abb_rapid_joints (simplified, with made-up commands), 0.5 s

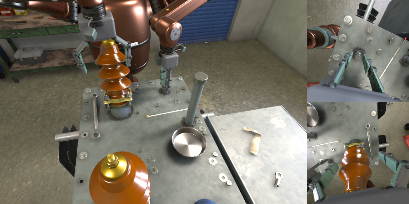R joints 114 51 -89 70 -63 98 -138, 576 -119 227, 0 0 -100, 0 -100 0, 138. L joints 110 58 -98 115 110 -72 165, 523 129 45, 0 0 -100, 100 3 0, 39. Torso joints 531. Camera 1102 -116 594, -65 21 -73, 30 95 1
T_ROB_R: MoveAbsJ [114.1,50.9,-89.4,69.8,-62.6,98.2,-138.1], v10, fine, tool0;
T_ROB_R: g_MoveTo 138.0;
T_ROB_L: MoveAbsJ [110.1,57.6,-97.6,115.5,110.4,-71.9,164.9], v10, fine, tool0;
T_ROB_L: g_MoveTo 39.2;
Set_torso [531.3];

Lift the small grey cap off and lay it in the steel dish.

T_ROB_L: MoveAbsJ [105.4,58.0,-91.7,115.6,108.0,-75.8,112.5], v50, fine, tool0;
T_ROB_L: g_MoveTo 39.4;
